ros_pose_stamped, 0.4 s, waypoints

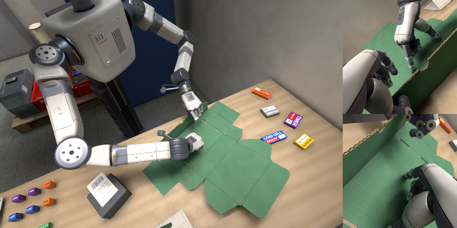R 553 -99 12, -3 0 -100, 14 99 -1, 73, tips 12 -13 123, 15 109 122, 6 43 75, -10 40 67, -21 39 60. L 500 19 61, 27 -19 -94, -78 53 -34, 26, tips 17 -19 106, 16 -76 107, 6 -44 74, -10 -40 66, -22 -39 60. Base. Camera 716 -387 726, -39 46 -79, 84 53 -11
right_pose: {position: {x: 0.5528, y: -0.0987, z: 0.0119}, orientation: {x: -0.072, y: -0.997, z: 0.001, w: 0.017}}
right_gripper: {position: 0.0735}
right_thumb: {thumb_x: 0.0125, thumb_y: -0.0125, thumb_z: 0.1225}
right_index: {index_x: 0.0147, index_y: 0.1088, index_z: 0.1223}
right_middle: {middle_x: 0.0060, middle_y: 0.0431, middle_z: 0.0745}
right_ring: {ring_x: -0.0100, ring_y: 0.0401, ring_z: 0.0666}
right_little: {little_x: -0.0214, little_y: 0.0386, little_z: 0.0602}
left_pose: {position: {x: 0.5004, y: 0.0192, z: 0.0611}, orientation: {x: -0.459, y: 0.872, z: -0.152, w: 0.078}}
left_gripper: {position: 0.0257}
left_thumb: {thumb_x: 0.0175, thumb_y: -0.0190, thumb_z: 0.1057}
left_index: {index_x: 0.0164, index_y: -0.0757, index_z: 0.1073}
left_middle: {middle_x: 0.0059, middle_y: -0.0436, middle_z: 0.0743}
left_ring: {ring_x: -0.0102, ring_y: -0.0399, ring_z: 0.0662}
left_little: {little_x: -0.0217, little_y: -0.0392, little_z: 0.0600}
base: {forward: 0.0000, left: 0.0000, turn_left: 0.000}

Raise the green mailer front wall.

right_pose: {position: {x: 0.5508, y: -0.1009, z: 0.0026}, orientation: {x: -0.069, y: -0.997, z: -0.002, w: 0.021}}
right_gripper: {position: 0.0585}
right_thumb: {thumb_x: 0.0152, thumb_y: -0.0067, thumb_z: 0.1244}
right_index: {index_x: 0.0174, index_y: 0.1048, index_z: 0.1242}
right_middle: {middle_x: 0.0060, middle_y: 0.0436, middle_z: 0.0746}
right_ring: {ring_x: -0.0100, ring_y: 0.0402, ring_z: 0.0667}
right_little: {little_x: -0.0213, little_y: 0.0387, little_z: 0.0599}
left_pose: {position: {x: 0.5200, y: 0.0190, z: 0.0469}, orientation: {x: -0.477, y: 0.870, z: -0.107, w: 0.059}}
left_gripper: {position: 0.0244}
left_thumb: {thumb_x: 0.0166, thumb_y: -0.0194, thumb_z: 0.1046}
left_index: {index_x: 0.0162, index_y: -0.0764, index_z: 0.1075}
left_middle: {middle_x: 0.0060, middle_y: -0.0438, middle_z: 0.0749}
left_ring: {ring_x: -0.0106, ring_y: -0.0400, ring_z: 0.0662}
left_little: {little_x: -0.0214, little_y: -0.0393, little_z: 0.0600}
base: {forward: 0.0000, left: -0.0001, turn_left: 0.000}
